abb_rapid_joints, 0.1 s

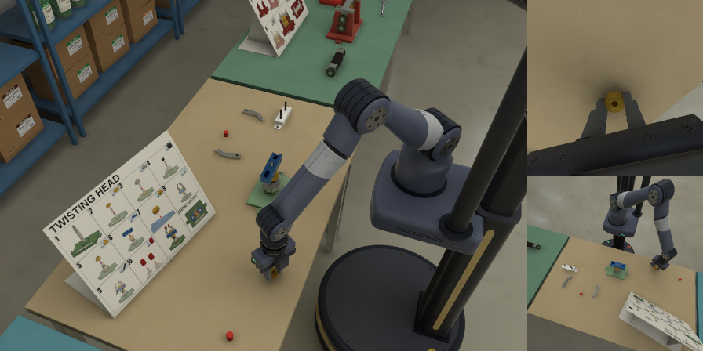R joints -52 58 76 0 46 -95, 371 407 22, -1 -1 -100, -54 -84 1, 27. Torso joints 590. Base. Camera 152 1077 1152, 24 -64 -73, -94 -35 0
MoveAbsJ [-52.5,58.2,76.2,0.3,46.2,-94.8], vmax, fine, tool0;
g_MoveTo 26.9;
Set_torso [590.1];
Set_base [0.0,0.0,0.0];

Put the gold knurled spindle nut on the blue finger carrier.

MoveAbsJ [-51.5,54.9,77.8,0.3,47.8,-97.2], vmax, fine, tool0;
g_MoveTo 0.0;
Set_base [0.0,0.2,0.0];
